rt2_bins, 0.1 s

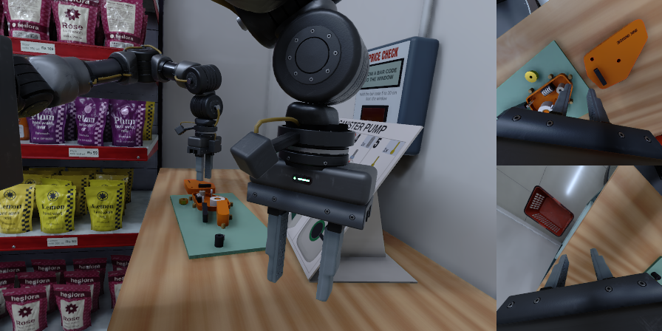R 619 -111 116, 0 0 -100, -86 51 0, 42. L 440 491 69, 0 0 -100, 48 88 0, 30. Base. Camera 553 -383 281, 2 98 -19, 100 -1 7

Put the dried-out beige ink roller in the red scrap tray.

0 128 128 128 128 128 128 158 128 120 128 128 128 101 184 128 128 128
